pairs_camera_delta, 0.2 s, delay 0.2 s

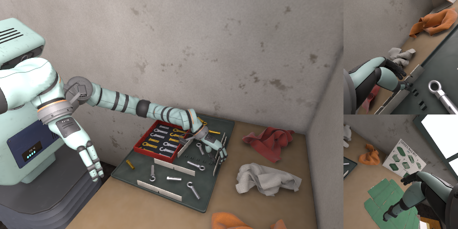R -189 108 451, 4 83 55, 68 38 -62, 81, tips 13 -10 103, 18 89 104, 3 90 105. L 181 183 795, 25 87 43, -82 -4 56, 12, tips 13 -27 104, 20 -51 105, 5 -52 105. Camera 1439, -4 -83 -56

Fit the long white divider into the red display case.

R: position x=+0 y=+0 z=+0 | L: position x=+1 y=+10 z=+7 rotation rx=+0.1 ry=+0.0 rz=+0.0 grip=+1 thumb thumb_x=+0 thumb_y=+0 thumb_z=+0 index index_x=+0 index_y=+1 index_z=-1 middle middle_x=+0 middle_y=+0 middle_z=+0
